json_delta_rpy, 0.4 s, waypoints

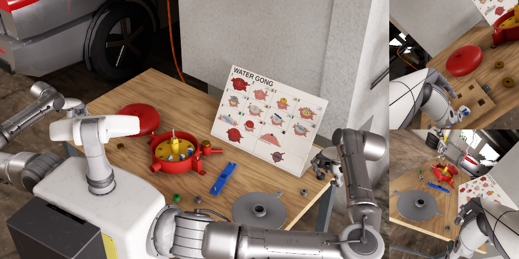R 613 -399 174, 0 0 -100, 39 92 0, 24, tips 15 23 122, 17 78 124, 7 47 80, -11 44 72. L 537 598 72, 1 -1 -100, -98 20 -1, 18, tips 15 -27 134, 17 -75 136, 7 -47 80, -11 -44 71. Base. Camera -535 -661 1273, 66 43 -62, 52 -85 -3

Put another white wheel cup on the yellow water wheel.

{"right": {"position": {"x": 0.0, "y": -0.1, "z": -0.1}, "rotation": {"roll": 0.1, "pitch": 0.0, "yaw": 0.0}, "thumb": {"thumb_x": -0.7, "thumb_y": 0.0, "thumb_z": -0.1}, "index": {"index_x": 0.0, "index_y": 0.1, "index_z": 0.0}, "middle": {"middle_x": 0.0, "middle_y": 0.0, "middle_z": 0.1}, "ring": {"ring_x": 0.0, "ring_y": 0.0, "ring_z": 0.1}}, "left": {"position": {"x": -0.5, "y": 16.6, "z": -1.0}, "rotation": {"roll": 0.4, "pitch": 0.3, "yaw": 1.4}, "thumb": {"thumb_x": 0.3, "thumb_y": -0.2, "thumb_z": 0.1}, "index": {"index_x": 0.2, "index_y": -0.5, "index_z": 0.0}, "middle": {"middle_x": -0.1, "middle_y": 0.3, "middle_z": -0.2}, "ring": {"ring_x": 0.0, "ring_y": -0.1, "ring_z": 0.0}}, "base": {"forward": 0.2, "left": 0.0, "turn_left": 0.0}}
